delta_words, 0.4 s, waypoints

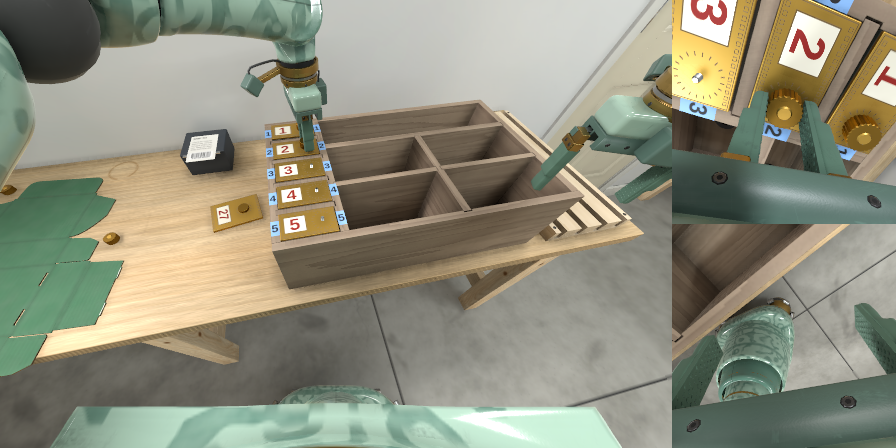R 373 262 255, -1 100 0, 98 1 -21, 110. L -63 316 446, 1 100 -1, -32 1 95, 27. Base. Head 0 54. Camera 500, 0 81 58, 100 0 0

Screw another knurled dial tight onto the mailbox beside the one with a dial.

R right 0 L down 1 cw 29 close 6 B500500500
